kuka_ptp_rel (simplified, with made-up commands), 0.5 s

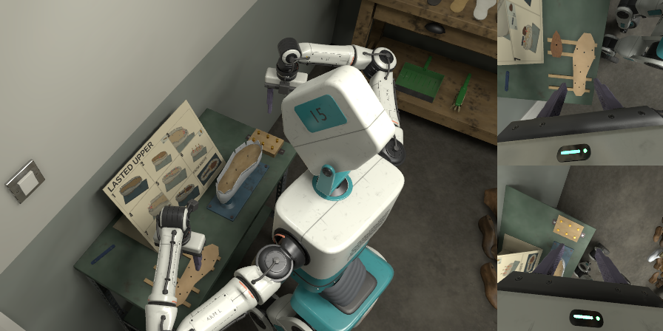R joints 112 50 -90 102 -72 103 -68, 436 -241 224, 0 0 -100, -85 -53 0, 78. L joints 102 88 -86 136 102 -100 -11, 286 339 138, 0 -1 -100, -87 -49 0, 68. Torso joints 305. Base. Camera -216 607 1359, 41 -43 -81, -71 -70 1

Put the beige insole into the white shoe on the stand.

R: PTP_REL {A1 -1.91, A2 -0.88, A3 -1.97, A4 -5.38, A5 -3.07, A6 -1.80, A7 9.68}
L: PTP_REL {A1 -10.86, A2 9.17, A3 -8.39, A4 -0.16, A5 -14.02, A6 13.11, A7 -20.06}
